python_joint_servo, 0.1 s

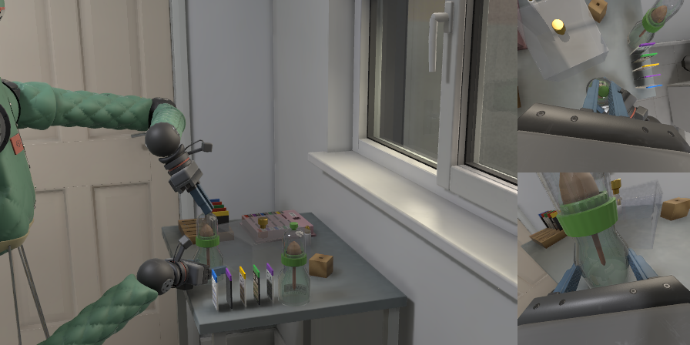R joints -9 21 -21 127 -144 34 -19, 596 -48 37, 73 65 -21, 66 -75 0, 78. L joints 78 31 -89 131 -132 87 80, 598 -50 199, 49 -18 -85, -35 -94 0, 18. Torso joints 708. Base. Camera 312 -1685 709, 24 94 -25, 97 -26 -2
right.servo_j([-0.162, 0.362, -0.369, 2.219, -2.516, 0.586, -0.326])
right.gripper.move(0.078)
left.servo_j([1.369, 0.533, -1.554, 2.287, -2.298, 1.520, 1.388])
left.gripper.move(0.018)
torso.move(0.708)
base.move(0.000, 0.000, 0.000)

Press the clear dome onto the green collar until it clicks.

right.servo_j([-0.162, 0.362, -0.369, 2.221, -2.516, 0.586, -0.326])
right.gripper.move(0.070)
left.servo_j([1.354, 0.531, -1.568, 2.269, -2.308, 1.506, 1.382])
left.gripper.move(0.010)
torso.move(0.706)
